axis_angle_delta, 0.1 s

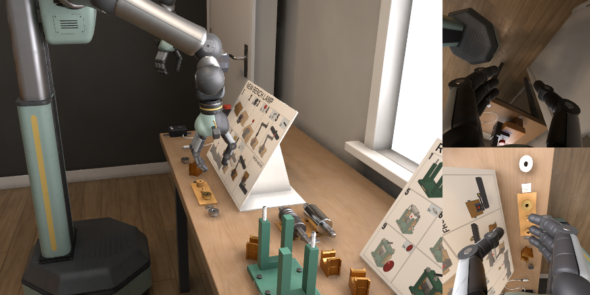R 436 -673 109, 5 5 -100, -100 1 -5, 44, tips 0 -31 145, 23 29 146, 0 30 147, -23 30 146. L 432 229 210, 0 1 -100, 86 51 0, 61, tips 0 40 145, 23 -38 146, 0 -38 146, -23 -38 146. Base. Camera 199 -1752 557, 22 91 -35, 97 -23 0

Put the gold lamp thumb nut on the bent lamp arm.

right position: -2.3 -2.2 -4.1; rotation: -0.75 0.64 0.14 3.6; gripper: 4.4; thumb: 0.0 0.0 0.0; index: 0.0 0.0 0.0; middle: 0.0 0.0 0.0; ring: 0.0 0.0 0.0
left position: 0.0 0.0 0.0; gripper: 6.2; thumb: 0.0 0.0 0.0; index: 0.0 0.0 0.0; middle: 0.0 0.0 0.0; ring: 0.0 0.0 0.0
base: 0.0 0.0 0.0
